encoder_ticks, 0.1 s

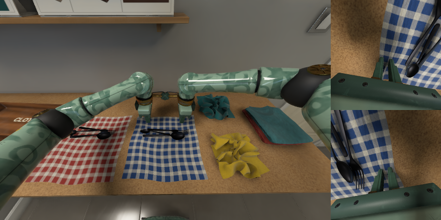R joints 108 20 -109 86 121 -85 0, 549 -81 833, 1 2 -100, 100 -1 1, 12. L joints 82 20 -71 85 111 -123 12, 552 86 833, 1 0 -100, -100 1 -1, 14. Torso joints 229. Base. Head 0 46. Camera 195 0 1264, 70 0 -72, 0 -100 0
3274,2276,807,3031,3420,1079,2048,12,2977,2274,1240,3018,3313,651,2188,14,229,0,0,2048,2048,2569

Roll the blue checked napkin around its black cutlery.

3272,2278,805,3037,3415,1082,2052,9,2975,2275,1237,3022,3318,651,2191,10,229,0,0,2048,2049,2568
